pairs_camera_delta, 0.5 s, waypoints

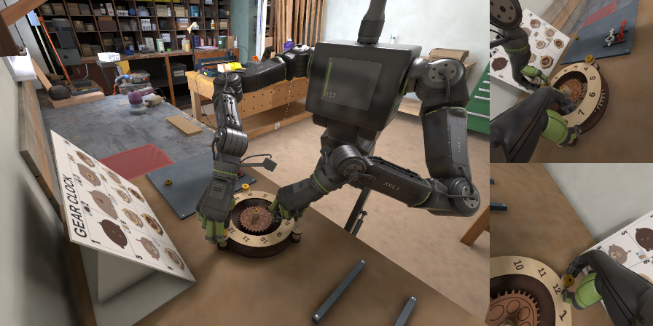R -56 171 571, -2 83 56, -34 52 -79, 31, tips 15 23 124, 24 70 125, 6 70 125, -10 40 66, -22 39 59. L 119 149 632, -4 84 54, 100 6 -2, 26, tips 15 -26 124, 23 -67 125, 6 -67 125, -10 -43 56, -22 -42 51. Base. Camera 1362, 2 -84 -54

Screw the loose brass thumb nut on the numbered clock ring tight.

R: position x=-1 y=+0 z=-2 rotation rx=+0.0 ry=-31.7 rz=-21.1 grip=-8 thumb thumb_x=+0 thumb_y=+5 thumb_z=+0 index index_x=+0 index_y=-4 index_z=+0 middle middle_x=+0 middle_y=-5 middle_z=+0 ring ring_x=+0 ring_y=+0 ring_z=-1 little little_x=+0 little_y=+0 little_z=+1 | L: position x=+0 y=+0 z=+0 rotation rx=+0.1 ry=+0.0 rz=+0.0 grip=-15 thumb thumb_x=+2 thumb_y=-17 thumb_z=-4 index index_x=-1 index_y=+8 index_z=-2 middle middle_x=+0 middle_y=+8 middle_z=-3 ring ring_x=+0 ring_y=+0 ring_z=+0 little little_x=+0 little_y=+0 little_z=+0 | base forward=+0 left=+0 turn_left=+0.0
